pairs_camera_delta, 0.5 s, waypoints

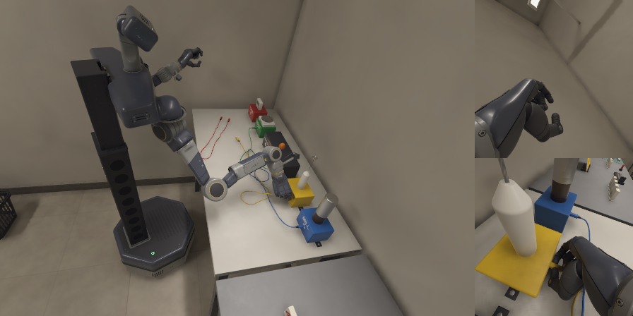R 238 177 1119, 23 54 81, 21 78 -58, 0, tips 15 36 105, 18 57 108, 6 45 62, -10 43 56, -22 42 51. L -202 -572 1321, 79 -16 59, -27 77 57, 12, tips 17 -28 107, 17 -67 108, 6 -43 74, -10 -40 66, -22 -39 59. Base. Camera 872, 14 -73 -66

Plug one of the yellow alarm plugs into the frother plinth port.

R: position x=-2 y=+0 z=-1 rotation rx=+0.1 ry=-0.5 rz=-0.9 grip=+5 thumb thumb_x=+1 thumb_y=-4 thumb_z=+0 index index_x=+0 index_y=+3 index_z=+1 middle middle_x=+0 middle_y=+0 middle_z=+0 ring ring_x=+0 ring_y=-1 ring_z=+0 little little_x=+0 little_y=+0 little_z=+0 | L: position x=+4 y=+1 z=+2 rotation rx=-0.1 ry=-0.1 rz=+0.1 grip=-1 thumb thumb_x=-1 thumb_y=+0 thumb_z=+0 index index_x=+0 index_y=+1 index_z=-1 middle middle_x=+0 middle_y=+0 middle_z=+0 ring ring_x=+0 ring_y=+0 ring_z=+0 little little_x=+0 little_y=+0 little_z=+0 | base forward=+1 left=+0 turn_left=+0.1
